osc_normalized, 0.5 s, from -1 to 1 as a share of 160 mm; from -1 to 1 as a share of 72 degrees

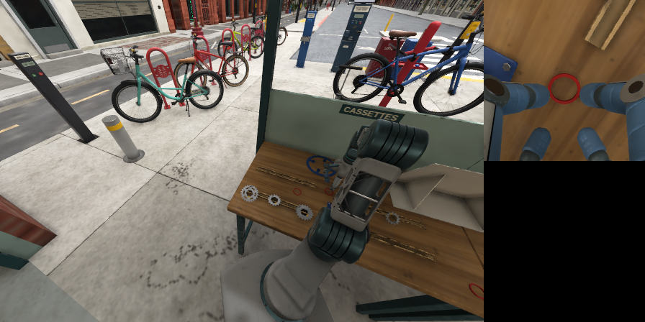R 399 -409 72, -1 1 -100, 61 -79 -1, 46, tips 0 -32 157, 33 0 157, 0 32 158, -33 0 158. Base. Head -12 45. Camera 19 146 719, 69 -15 -71, -21 -98 0

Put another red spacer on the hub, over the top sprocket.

[0.001, 0.005, -0.034, 0.003, -0.007, -0.002, 0.42, 0.000, 0.000, 0.000, 0.000, 0.000, 0.000, 0.000, 0.000, 0.000, 0.000, 0.000, 0.000, 0.000, 0.000, 0.000, 0.000, 0.000]
